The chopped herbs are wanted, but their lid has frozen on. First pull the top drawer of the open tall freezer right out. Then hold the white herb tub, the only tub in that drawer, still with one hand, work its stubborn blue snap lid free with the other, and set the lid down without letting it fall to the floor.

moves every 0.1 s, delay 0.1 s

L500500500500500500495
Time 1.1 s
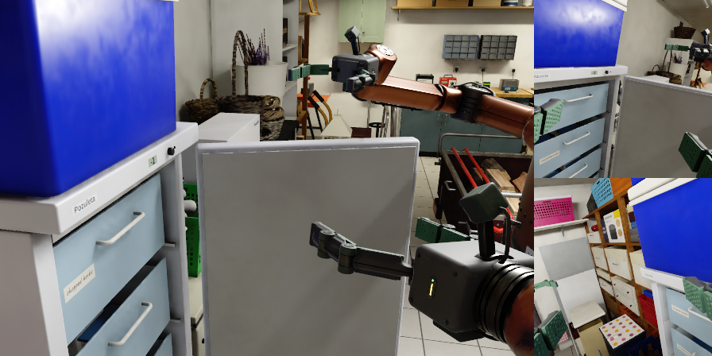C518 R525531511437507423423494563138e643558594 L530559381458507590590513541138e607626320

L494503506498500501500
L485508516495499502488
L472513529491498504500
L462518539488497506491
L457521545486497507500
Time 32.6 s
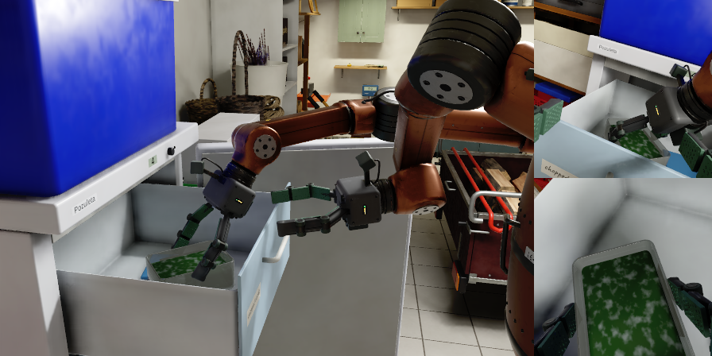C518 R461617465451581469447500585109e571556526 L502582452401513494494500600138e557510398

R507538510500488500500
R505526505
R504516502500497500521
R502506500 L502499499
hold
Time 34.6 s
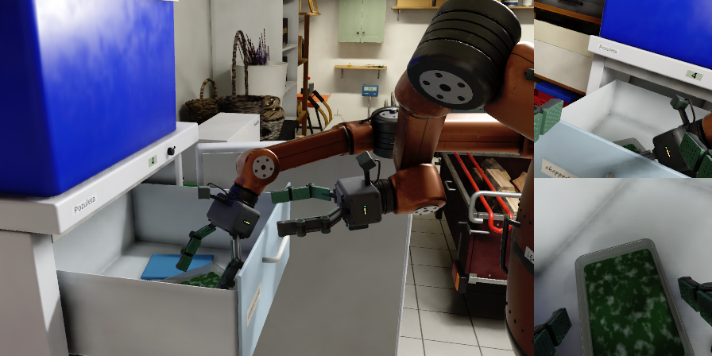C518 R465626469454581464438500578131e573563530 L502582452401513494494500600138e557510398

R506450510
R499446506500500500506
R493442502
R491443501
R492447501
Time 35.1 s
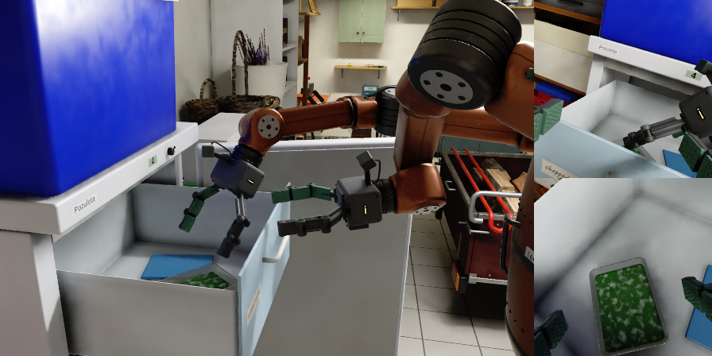C518 R465602473454581464438500578137e574549534 L503582452401513494493500600138e557510398

R494456501
R496472501
hold
hold
hold
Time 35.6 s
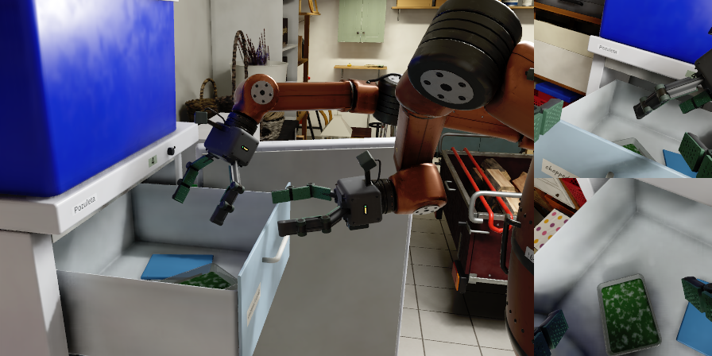C518 R463591473454581464438500578136e574544531 L503582452401513494493500600138e557510398

hold
R501499500
hold
hold
hold
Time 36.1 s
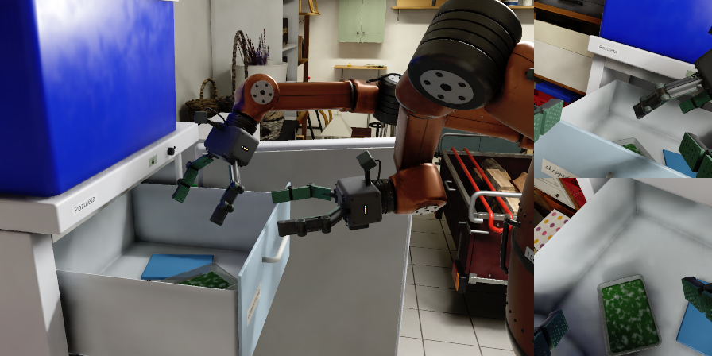C518 R463590473454581464438500578137e574544531 L503582452401513494494500600138e557510398

hold
hold
hold
hold
hold
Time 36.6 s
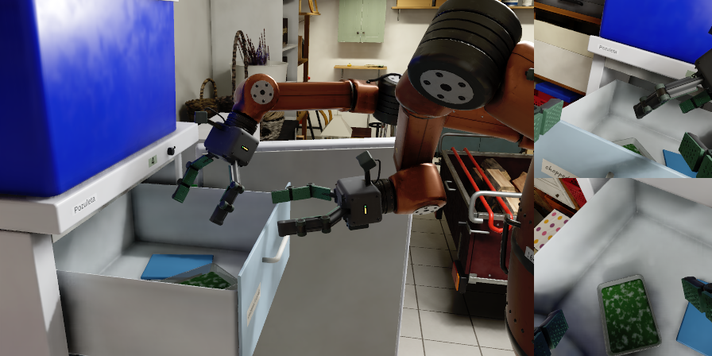C518 R463590473454581464438500578137e574544531 L503582452401513494494500600138e557510398

hold
hold
hold
hold
hold
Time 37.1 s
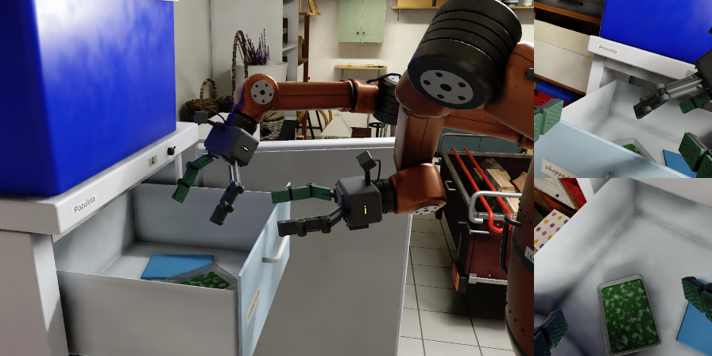C518 R463590473454581464438500578137e574544531 L503582452401513494493500600138e557510398

done
